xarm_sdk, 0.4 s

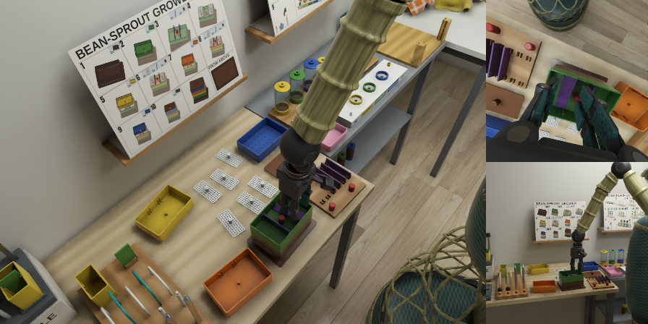R 597 16 933, 3 -1 -100, 38 92 1, 40. Base. Camera 518 550 1767, 23 -59 -77, -96 -26 -8
arm.set_servo_cartesian([597.3, 16.3, 933.0, 179.7, 1.8, 157.3])
arm.set_gripper_position(304)
base.move(0.0, 0.0, 0.0)

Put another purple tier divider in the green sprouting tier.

arm.set_servo_cartesian([596.1, 15.3, 919.3, 177.1, 5.1, 157.2])
arm.set_gripper_position(273)
base.move(0.1, 0.0, 0.0)
